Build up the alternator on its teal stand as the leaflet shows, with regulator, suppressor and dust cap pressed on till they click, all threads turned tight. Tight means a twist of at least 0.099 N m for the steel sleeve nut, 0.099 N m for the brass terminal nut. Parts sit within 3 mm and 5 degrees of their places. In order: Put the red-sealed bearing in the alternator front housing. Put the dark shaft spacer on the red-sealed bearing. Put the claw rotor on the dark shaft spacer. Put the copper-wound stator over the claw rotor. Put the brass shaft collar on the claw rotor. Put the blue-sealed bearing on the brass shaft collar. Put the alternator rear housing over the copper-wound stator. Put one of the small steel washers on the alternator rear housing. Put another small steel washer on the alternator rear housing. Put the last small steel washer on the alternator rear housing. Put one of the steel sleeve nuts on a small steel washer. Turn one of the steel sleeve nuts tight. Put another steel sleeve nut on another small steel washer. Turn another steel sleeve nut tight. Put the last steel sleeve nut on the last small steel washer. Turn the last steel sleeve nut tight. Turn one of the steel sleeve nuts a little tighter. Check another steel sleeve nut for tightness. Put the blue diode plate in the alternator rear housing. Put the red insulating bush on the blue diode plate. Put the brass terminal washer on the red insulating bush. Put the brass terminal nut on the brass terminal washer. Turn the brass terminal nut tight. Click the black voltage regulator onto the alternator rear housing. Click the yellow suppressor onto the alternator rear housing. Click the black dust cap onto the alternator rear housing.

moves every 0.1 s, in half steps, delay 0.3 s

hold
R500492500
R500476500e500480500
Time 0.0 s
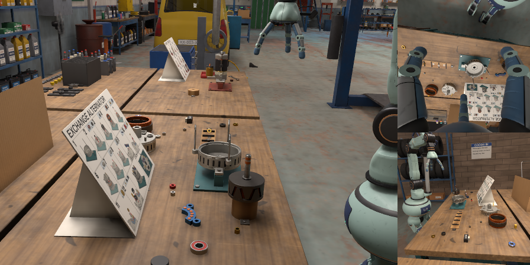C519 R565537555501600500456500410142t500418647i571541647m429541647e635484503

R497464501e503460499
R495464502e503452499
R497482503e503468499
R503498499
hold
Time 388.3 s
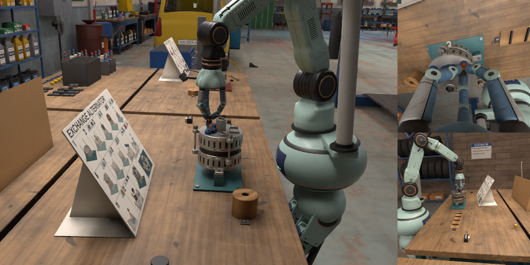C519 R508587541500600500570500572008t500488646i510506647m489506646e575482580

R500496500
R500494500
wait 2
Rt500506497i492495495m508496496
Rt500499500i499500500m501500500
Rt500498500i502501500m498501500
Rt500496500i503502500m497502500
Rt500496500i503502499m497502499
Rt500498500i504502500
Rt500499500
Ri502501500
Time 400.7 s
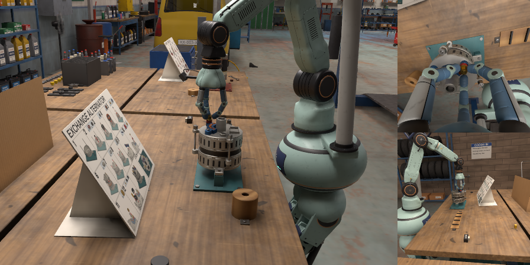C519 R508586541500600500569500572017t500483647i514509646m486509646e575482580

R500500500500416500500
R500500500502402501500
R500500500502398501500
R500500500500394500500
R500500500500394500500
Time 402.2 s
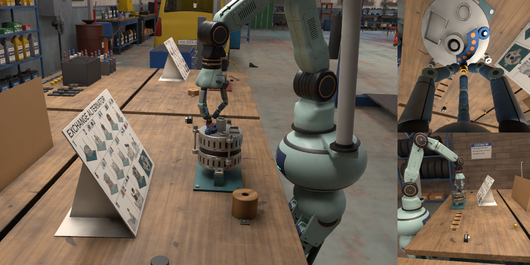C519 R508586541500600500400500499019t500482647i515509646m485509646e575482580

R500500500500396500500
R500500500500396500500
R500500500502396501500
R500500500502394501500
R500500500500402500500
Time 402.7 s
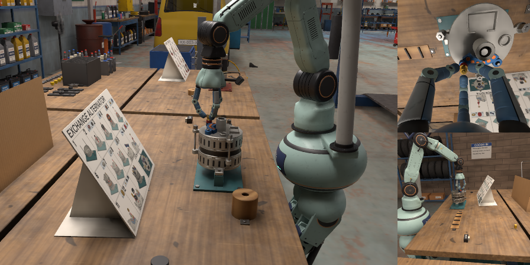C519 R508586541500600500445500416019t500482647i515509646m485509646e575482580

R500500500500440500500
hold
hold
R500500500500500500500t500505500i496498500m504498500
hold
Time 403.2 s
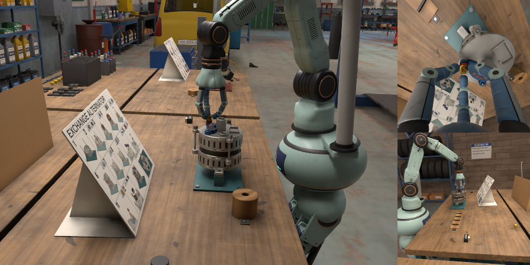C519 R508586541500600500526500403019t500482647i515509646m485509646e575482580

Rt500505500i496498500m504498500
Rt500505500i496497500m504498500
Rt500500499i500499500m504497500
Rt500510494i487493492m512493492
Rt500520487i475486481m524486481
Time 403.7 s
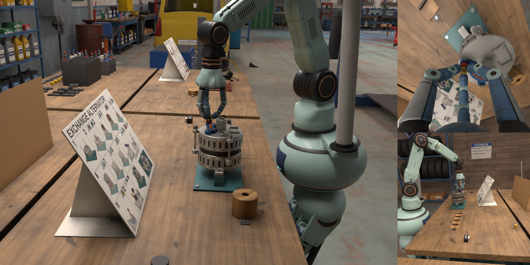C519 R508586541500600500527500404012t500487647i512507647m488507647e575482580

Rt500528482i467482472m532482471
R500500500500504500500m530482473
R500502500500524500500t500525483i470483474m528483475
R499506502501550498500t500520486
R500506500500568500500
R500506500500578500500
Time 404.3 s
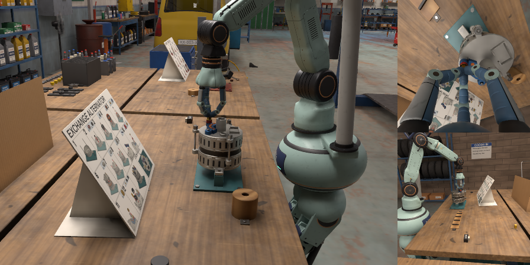C519 R508586540500600500526500404000t500494643i508504644m493504644e575482580

R500506500500582500500
R500506500501584498500
R500506500500584500500
R500506500498582499500
R500506500498566499500
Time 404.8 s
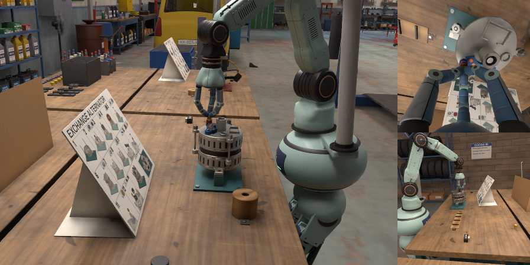C519 R508586541500600500467500406000t500494643i508504644m493504644e575482580

R500506500500548500500
R500506500500540500500
R500506500500538500500
R500506500500538500500
R500506500500536500500
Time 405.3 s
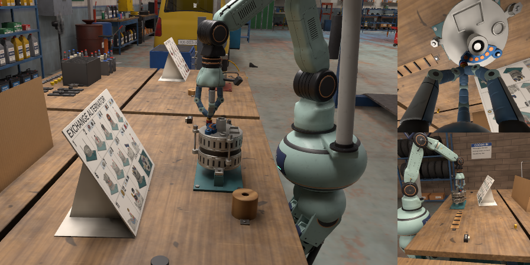C519 R508586541500600500417500445000t500494643i508504644m493504644e575482580

R500506500501522498500
hold
R500506500500502500500
hold
hold
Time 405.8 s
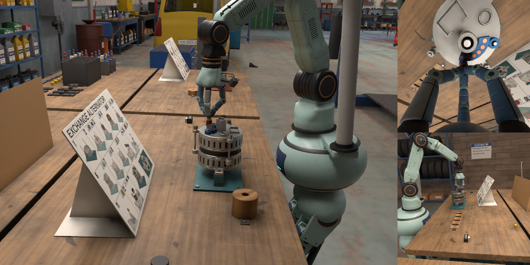C519 R508586541500600500404500472000t500494644i508504644m493504644e575482580

hold
R500506500498516499500
R500506500498532499500
R500506500500538500500
R501506498500536500500
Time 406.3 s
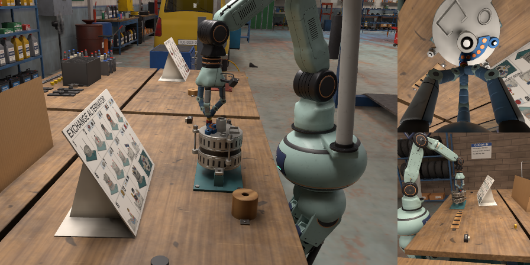C519 R508586541500600500404500474000t500494644i508504644m493504644e575482580

R501506498500522500500
hold
hold
R498506499500518500500
R498506499500532500500
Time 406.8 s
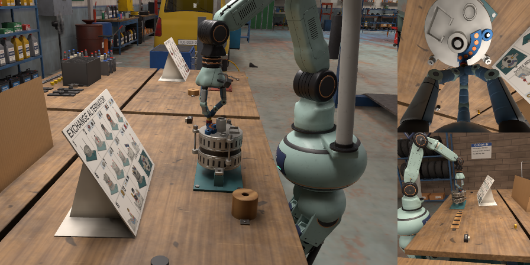C519 R508586541500600500400500499000t500494644i508504645m493504644e575482581

R499506497500538500500
R499506497498536499500
R498506499498524499500
hold
hold
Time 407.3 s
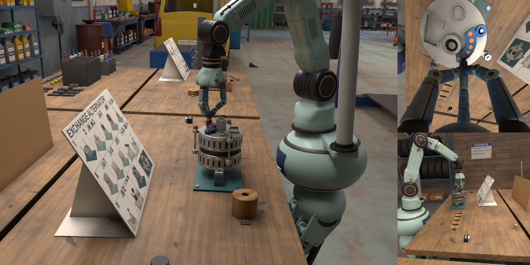C519 R508586541500600500402500521000t500494644i508504645m493504644e575482580

R499508497500516500500
R499508497500530500500
R499508497500522500500
R499508497500510500500
hold
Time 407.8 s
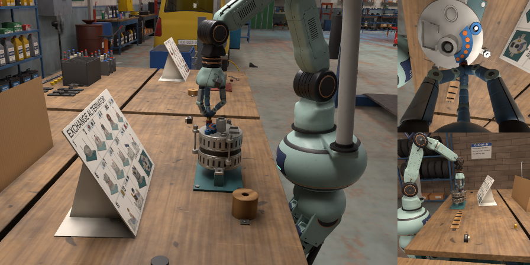C519 R508586541500600500406500534000t500494644i508504645m493504644e575482581

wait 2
Ri471484475m527484476
Rt500513491i479488483m519488484
Rt500498499i495498496m503497497
Rt500488503i507505502m491505502
Rt500486504i510507503m489506503
R501506498t500485505i511508503m487507504
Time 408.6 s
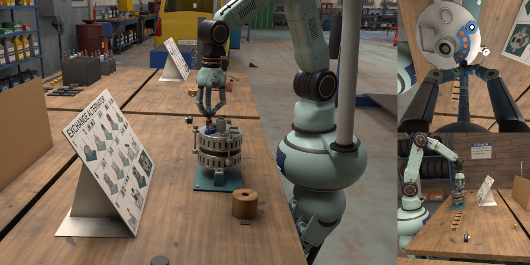C519 R508586541500600500409500540000t500494644i508504645m493505644e575482581

Ri506504501m493504502
Rt500499500i501501500m498501500
Rt500502499i499499500m501500500
hold
hold
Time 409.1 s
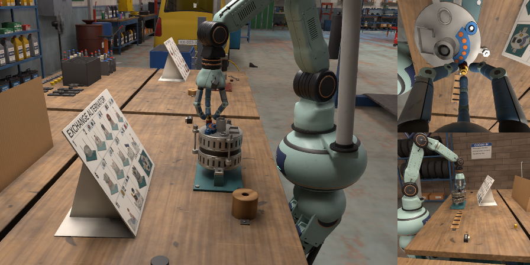C519 R508587540500600500409500541027t500478647i518511647m482511647e575482580

hold
hold
R500502500
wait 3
R501480503500498500500t500488500i511506500m490506500
R501458509500496500500t500484500i514508500m486507500
R496450531500494500500t500487500
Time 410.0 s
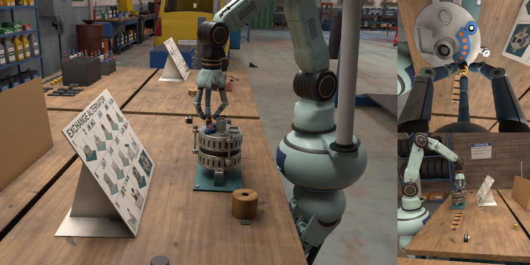C519 R508587541500600500409500541025t500480646i517510647m482511647e575482580

R492458555500490500500
R490488580500490500500
R487520597503492499500
R485534602503492499500
R485538600502492501500
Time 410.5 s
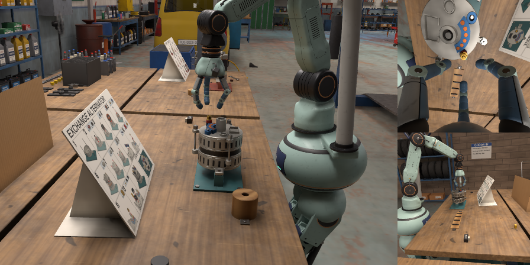C519 R507577547500600499407500536055t500464646i530517647m469517647e579480584

R488538599502492501500
R487538601502492501500
R485538600502492501500
R485538602502492501500
R485538602502492501500
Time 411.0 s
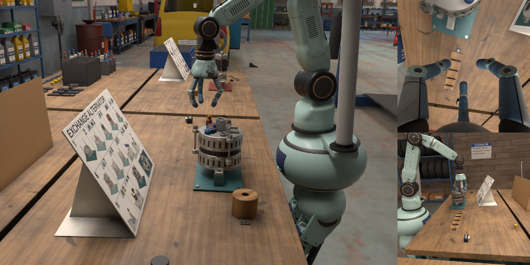C519 R504585574500600499404501529056t500464646i531518647m469518647e579480590

R485538600502492501500
R487538601502492501500
R485538602502492501500
R485538602503494499500
R485538600502494501500
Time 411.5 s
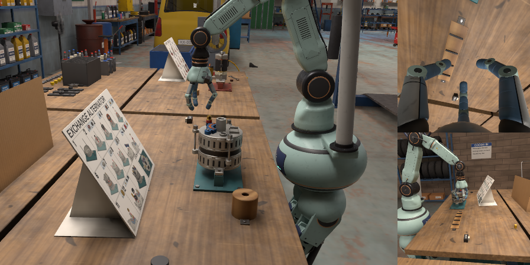C519 R500595601500600499402501522056t500464646i531518647m469518647e572483596

R485538600504492502500
R485538602504492502500
R485538602502492501500
R485538602502492501500
R485538602503492499500
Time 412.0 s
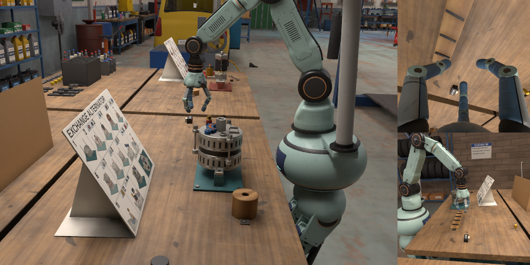C519 R497605629500600499401500515056t500464646i531518647m469518647e562488607

R485538600503492499500
R486536594502492501500
R488532584502494501500
R490524563502496501500
R494516543
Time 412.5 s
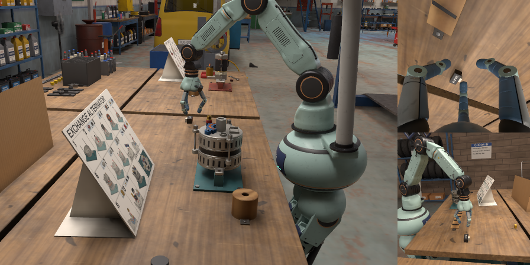C519 R493616656501600499400501507056t500464646i531518647m469518647e552499621

R498508521502498501500
hold
R498500499
hold
hold
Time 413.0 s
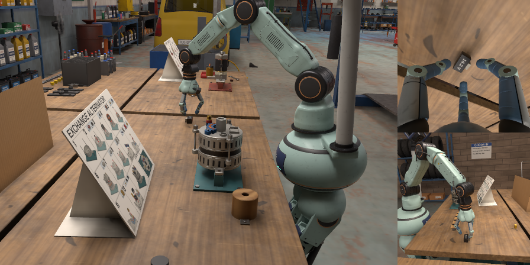C519 R491622671501600500400501504056t500464646i531518647m469518647e548507630

hold
hold
R500516500500502500500
R500532500499506502500
R500536500499506502500
R500528500500504500500
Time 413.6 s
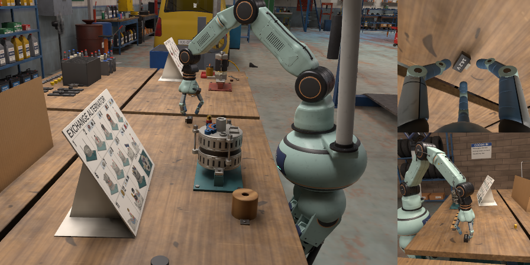C519 R491622671500600500400500503056t500464646i531518647m469518647e548507630

R500516500
R500504500500502500500
R500500500
Rt500505500i496497500m505498500
hold
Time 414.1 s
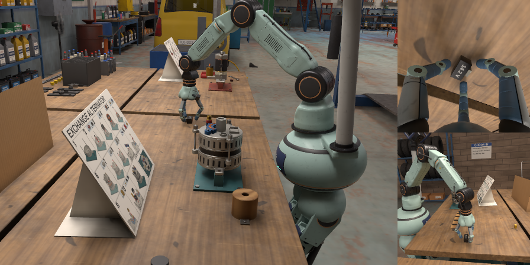C519 R491629671500600500400500507056t500464646i531518647m469518647e545510632

Rt500505500i496498500m505498500
Rt500505500i495498500m505497500
Rt500505500i495498500m505497500
Rt500505500i496497500m505497500
Rt500505500i496497500m505497500
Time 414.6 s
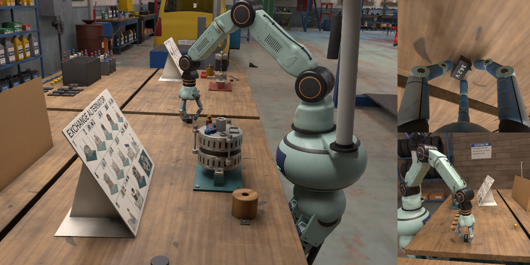C519 R491629671500600500400500508046t500469646i527515647m473515647e545510632

Rt500505500i496497500m505497500
Rt500499500i495497500m501500500
Rt500503499i497498499m503497498
Rt500507497i494496496m507495496
Rt500511496i491494495m510493495
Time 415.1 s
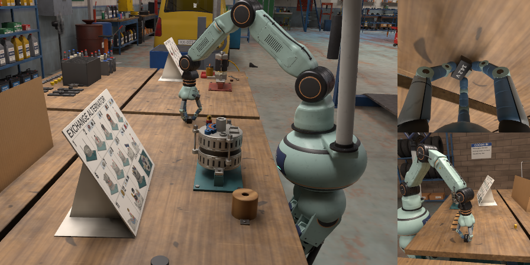C519 R491629671500600500400500508033t500475647i522512647m479512647e545510632

hold
Rt500510496i494494497m506494497
Rm505493497
Ri496494498
Ri496493498m504492498
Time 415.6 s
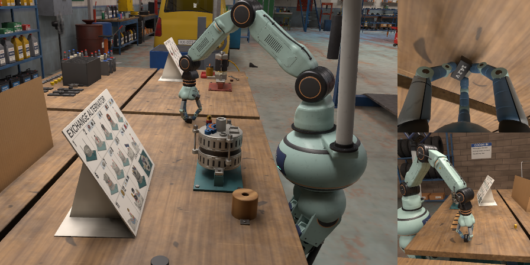C519 R491629671500600500400500508027t500476646i517511645m484511645e545510632

hold
hold
R501480494
R505462483i497493497m504492497
R513456455
R517462429
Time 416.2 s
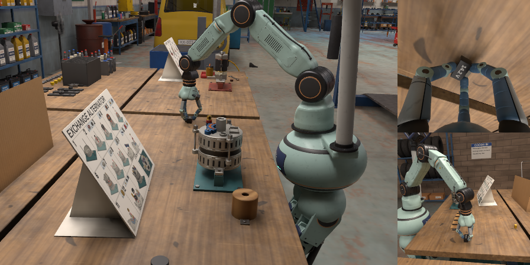C519 R491628671500600500400500508027t500476646i517511645m484511646e545510632

R522464409i498493498m503492497
R525464402
R525462400
R526462398
R525462400i499493498m502492498
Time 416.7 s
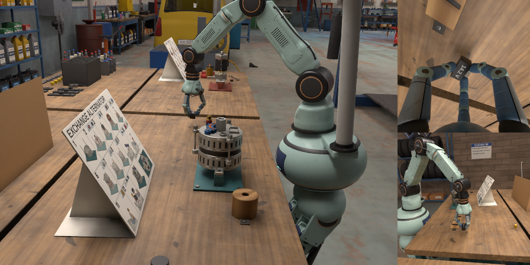C519 R495618654500600500400500508027t500475646i517510645m484510646e552499622

R525464400
R526464398
R526462398
R526462398
R525462400498498499500
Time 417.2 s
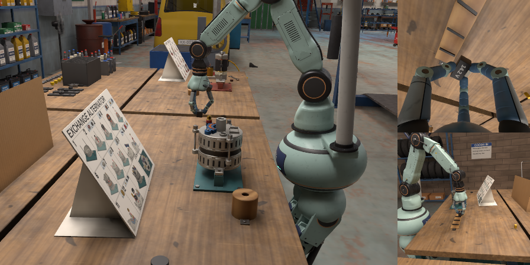C519 R502607627500600501400500508027t500475647i517510645m483510646e563488607

R524462399
R524462397
R526464398
R524462397
R524462397
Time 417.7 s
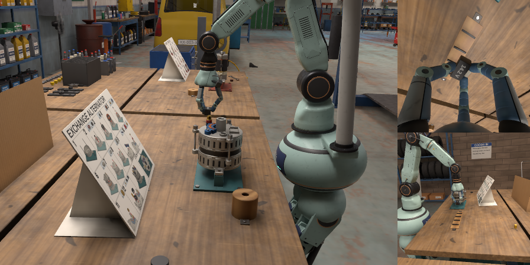C519 R508597600499600501400499507027t500475647i517510645m484510646e577481596

R524462397
R524462399
R524462399
R524462397
R524462397
